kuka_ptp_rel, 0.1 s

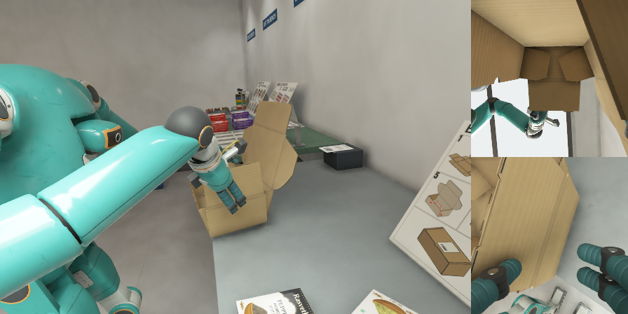R joints 36 65 -18 117 -90 69 -70, 443 -189 948, 23 61 -76, 47 -75 -46, 48, tips 0 -33 146, 12 32 146, -12 32 147. L joints 28 44 -15 92 -60 69 5, 446 137 905, 6 -97 -22, 99 3 11, 126, tips 0 73 146, 12 -84 142, -12 -73 147. Torso joints 472. Base. Camera 402 -735 1197, 12 95 -29, 98 -16 -9

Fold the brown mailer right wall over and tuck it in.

R: GRIP(48.3)
L: PTP_REL {A1 0.10, A2 -0.04, A3 -0.01, A4 -0.19, A5 -0.01, A6 -0.10, A7 0.03}
L: SET_index({index_x 0.0, index_y 5.0, index_z 2.6})
